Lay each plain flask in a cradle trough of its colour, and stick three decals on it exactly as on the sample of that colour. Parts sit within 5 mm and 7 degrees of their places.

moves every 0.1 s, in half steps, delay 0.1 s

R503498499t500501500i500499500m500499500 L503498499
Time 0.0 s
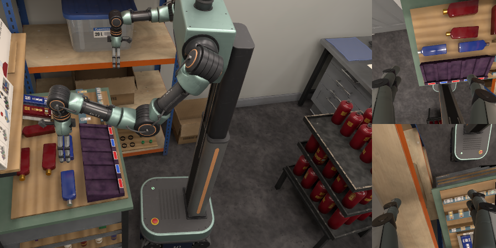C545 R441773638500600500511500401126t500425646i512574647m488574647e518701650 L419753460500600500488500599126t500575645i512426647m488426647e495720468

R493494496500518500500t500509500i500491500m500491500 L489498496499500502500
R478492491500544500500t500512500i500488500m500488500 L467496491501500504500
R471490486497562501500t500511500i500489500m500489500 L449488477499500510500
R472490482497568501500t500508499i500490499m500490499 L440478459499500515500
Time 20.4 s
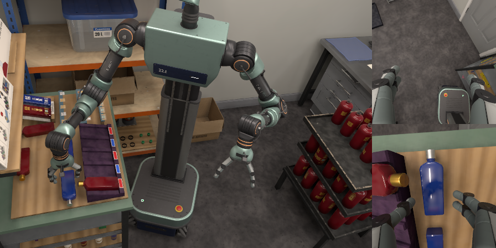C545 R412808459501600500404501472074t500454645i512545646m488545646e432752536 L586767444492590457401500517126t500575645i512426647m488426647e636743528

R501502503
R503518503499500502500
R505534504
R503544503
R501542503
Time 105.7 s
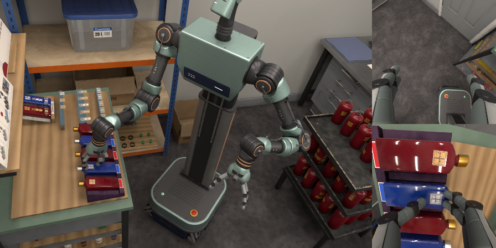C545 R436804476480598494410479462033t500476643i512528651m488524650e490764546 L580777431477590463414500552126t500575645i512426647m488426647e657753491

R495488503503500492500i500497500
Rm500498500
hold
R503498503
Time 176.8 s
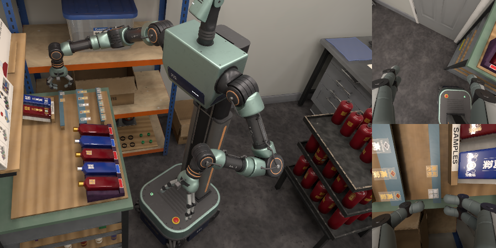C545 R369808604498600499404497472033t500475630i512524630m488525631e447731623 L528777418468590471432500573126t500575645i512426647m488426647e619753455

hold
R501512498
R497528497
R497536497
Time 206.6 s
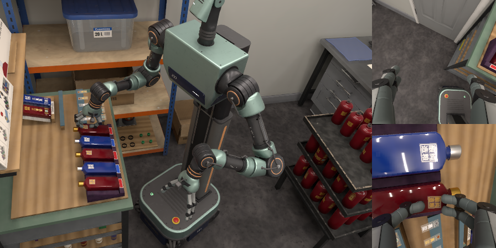C545 R416808535467594491409465478027t500476630i512520631m488521630e487768599 L528777418468590471432500573126t500575645i512426647m488426647e619753455

R497502501502500488500
R498502499503500492500
R500502500501500496500
hold
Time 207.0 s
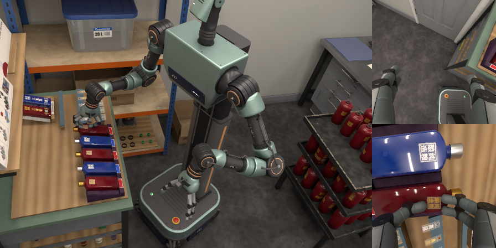C545 R416809535475596493406474478025t500479629i512520631m488521630e483767598 L528777418468590471432500574126t500575645i512426647m488426647e619752455

hold
R501502503
hold
R503504503
R505504504i500501500
Rt500499500
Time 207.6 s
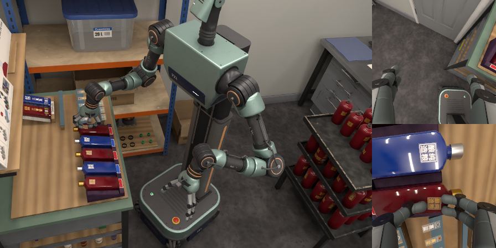C545 R416809535475597493406474478024t500479629i512520630m488521630e483767598 L528777418468590471432500574126t500575645i512426647m488426647e619753455

R503504503
hold
Ri500500501m500500501
Rt500499501
Ri500499501
Rt500499501
R503504503t500499501
R505504504
hold
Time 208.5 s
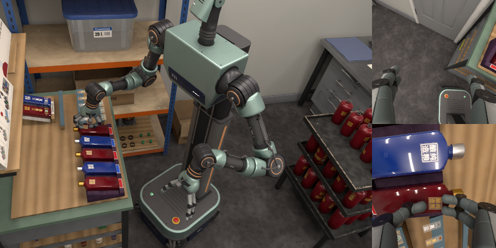C545 R417809535475596493406474478025t500478629i512521631m488520631e483768598 L528777418468590471432500574126t500575645i512426647m488426647e619753455

R505504504t500499501
R507504504
Ri500498501
R505506504i500497500
Rm500499500
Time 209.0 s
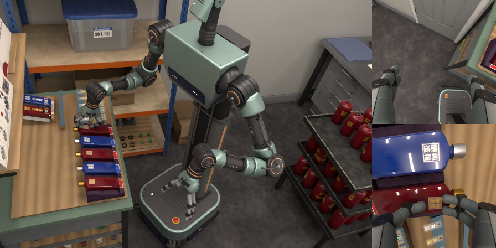C545 R417809535475596493406474478026t500478630i512522631m488521631e484768598 L528777418468590471432500573126t500575645i512426647m488426647e619753455

hold
hold
R502502501503494499500
R500502500502488501500
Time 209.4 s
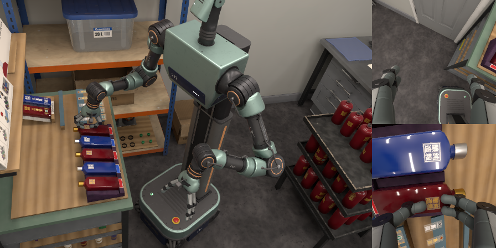C545 R418809535475597493406474478024t500478630i512519631m488520631e484768598 L529777418468590471432500574126t500575645i512426647m488426647e619753455

R500500500502486501500i500501500
R500500500504488501500
R499500497504490501500
R499500497502492501500m500501500
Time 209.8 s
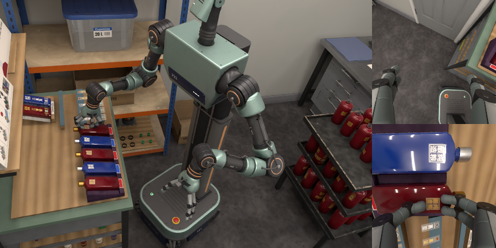C545 R418809535475597493409475468025t500478630i512520631m488520631e484768598 L528777418468590471432500573126t500575645i512426647m488426647e619753455

Ri500501500
R498500499500496500500
Rt500501500
hold
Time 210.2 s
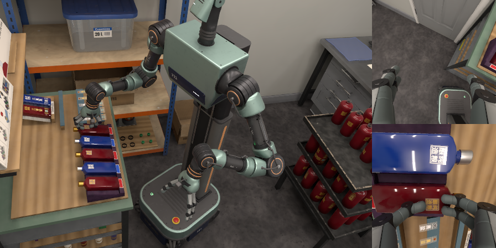C545 R417809535476597493410475465026t500478630i512520630m488520631e483768597 L528777418468590471432500574126t500575645i512426647m488426647e619753455

hold
hold
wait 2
R501502503497504501500
R503502505497508501500
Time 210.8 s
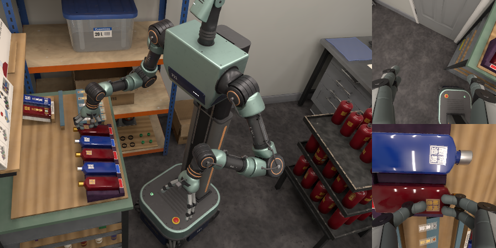C545 R417809534476597493410475465025t500479630i512520630m488520630e483768597 L528777418468590471432500574126t500575645i512426647m488426647e619753455

R504502508498508499500
R504502508498508499500t500499500
R504502508i500500501
R504502506
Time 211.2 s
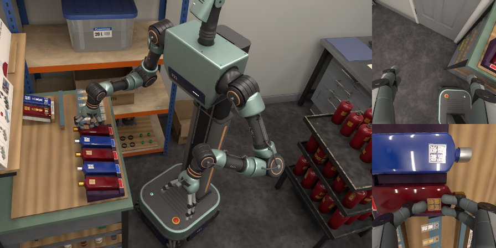C545 R418809535475597492408474470024t500479629i512520630m488520630e484768598 L528777418468590471432500573126t500575645i512426647m488426647e619753455

R505502504
R507502504m500500501
R507504504
R507504504
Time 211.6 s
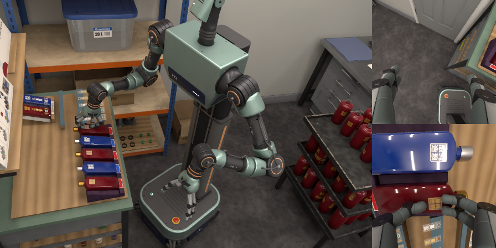C545 R418810536475597492408474471025t500478629i512520631m488521631e485768599 L528777418468590471432500574126t500575645i512426647m488426647e619753455

R506504506
R504502506
R503502503
hold
